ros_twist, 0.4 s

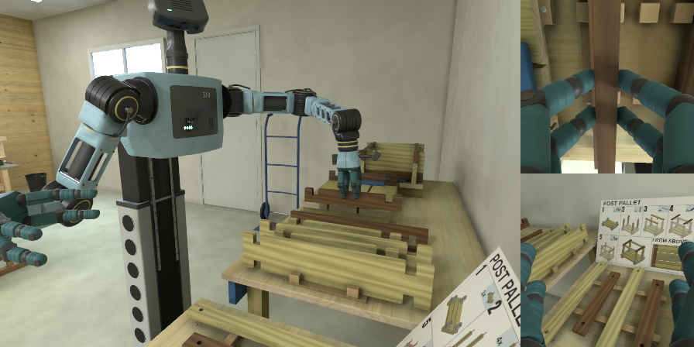R 293 -491 241, 87 49 -7, 48 -87 -12, 112, tips 19 -66 131, 19 66 131, -19 66 131, -19 -66 131. L 522 223 140, 9 4 -99, 7 -100 -3, 11, tips 19 13 130, 19 -14 130, -19 -14 130, -19 13 130. Base. Camera 758 -715 399, -50 84 -20, 86 51 -1

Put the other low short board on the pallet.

right_twist: {linear: {x: -0.001, y: 0.001, z: 0.001}, angular: {x: 0.00, y: 0.00, z: 0.00}}
right_gripper: {position: 0.112}
right_thumb: {thumb_x: 0.000, thumb_y: 0.000, thumb_z: 0.000}
right_index: {index_x: 0.000, index_y: 0.000, index_z: 0.000}
right_middle: {middle_x: 0.000, middle_y: 0.000, middle_z: 0.000}
right_ring: {ring_x: 0.000, ring_y: 0.000, ring_z: 0.000}
left_twist: {linear: {x: -0.078, y: 0.199, z: -0.005}, angular: {x: 0.23, y: 0.01, z: 0.00}}
left_gripper: {position: 0.000}
left_thumb: {thumb_x: 0.000, thumb_y: 0.000, thumb_z: 0.000}
left_index: {index_x: 0.000, index_y: 0.000, index_z: 0.000}
left_middle: {middle_x: 0.000, middle_y: 0.000, middle_z: 0.000}
left_ring: {ring_x: 0.000, ring_y: 0.000, ring_z: 0.000}
cmd_vel: {linear: {x: 0.000, y: 0.000}, angular: {z: 0.000}}
